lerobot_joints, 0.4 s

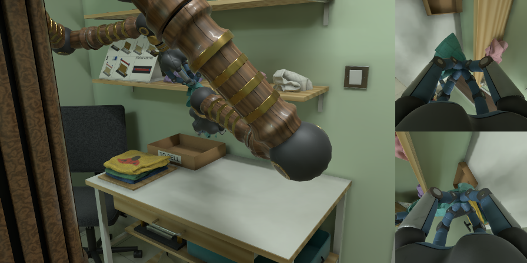R joints 72 45 -121 127 -3 -49 -89, 623 -22 297, 75 45 -48, -65 43 -62, 5, tips 0 -13 174, 10 -3 172, -1 11 172, -10 1 172. L joints 47 74 -94 133 35 -87 -60, 663 90 447, 66 -11 -75, 63 61 47, 5, tips 0 13 175, 10 4 173, -2 -11 174, -12 -1 174. Torso joints 522. Base. Camera -357 -725 617, 76 59 -28, 61 -79 -4
{"right_j1.pos": 71.7, "right_j2.pos": 44.5, "right_j3.pos": -121.0, "right_j4.pos": 127.3, "right_j5.pos": -3.0, "right_j6.pos": -49.0, "right_j7.pos": -88.5, "right_grip.pos": 2, "right_thumb_x.pos": 0.0, "right_thumb_y.pos": -13.3, "right_thumb_z.pos": 173.8, "right_index_x.pos": 9.6, "right_index_y.pos": -2.6, "right_index_z.pos": 172.4, "right_middle_x.pos": -1.1, "right_middle_y.pos": 11.0, "right_middle_z.pos": 172.3, "right_ring_x.pos": -10.4, "right_ring_y.pos": 0.6, "right_ring_z.pos": 172.0, "left_j1.pos": 47.1, "left_j2.pos": 73.9, "left_j3.pos": -94.3, "left_j4.pos": 133.2, "left_j5.pos": 34.7, "left_j6.pos": -86.9, "left_j7.pos": -60.3, "left_grip.pos": 2, "left_thumb_x.pos": 0.0, "left_thumb_y.pos": 13.4, "left_thumb_z.pos": 175.4, "left_index_x.pos": 10.1, "left_index_y.pos": 3.7, "left_index_z.pos": 173.0, "left_middle_x.pos": -1.6, "left_middle_y.pos": -10.8, "left_middle_z.pos": 173.8, "left_ring_x.pos": -11.8, "left_ring_y.pos": -1.4, "left_ring_z.pos": 174.2, "t1.pos": 522.4, "forward.pos": 0.0, "left.pos": 0.0, "turn_left.pos": 0.0}

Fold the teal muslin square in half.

{"right_j1.pos": 68.1, "right_j2.pos": 60.3, "right_j3.pos": -113.3, "right_j4.pos": 132.4, "right_j5.pos": 18.8, "right_j6.pos": -47.4, "right_j7.pos": -93.3, "right_grip.pos": 0, "right_thumb_x.pos": 0.0, "right_thumb_y.pos": -0.1, "right_thumb_z.pos": 165.3, "right_index_x.pos": -9.3, "right_index_y.pos": 0.3, "right_index_z.pos": 159.1, "right_middle_x.pos": -0.2, "right_middle_y.pos": -9.0, "right_middle_z.pos": 158.4, "right_ring_x.pos": 9.4, "right_ring_y.pos": -0.5, "right_ring_z.pos": 158.9, "left_j1.pos": 53.6, "left_j2.pos": 72.5, "left_j3.pos": -100.4, "left_j4.pos": 133.8, "left_j5.pos": 30.5, "left_j6.pos": -76.3, "left_j7.pos": -67.2, "left_grip.pos": 0, "left_thumb_x.pos": 0.0, "left_thumb_y.pos": -2.5, "left_thumb_z.pos": 165.1, "left_index_x.pos": -10.9, "left_index_y.pos": -0.2, "left_index_z.pos": 157.8, "left_middle_x.pos": 0.3, "left_middle_y.pos": 12.0, "left_middle_z.pos": 157.6, "left_ring_x.pos": 12.2, "left_ring_y.pos": -0.4, "left_ring_z.pos": 157.8, "t1.pos": 522.5, "forward.pos": 0.0, "left.pos": 0.0, "turn_left.pos": 0.0}
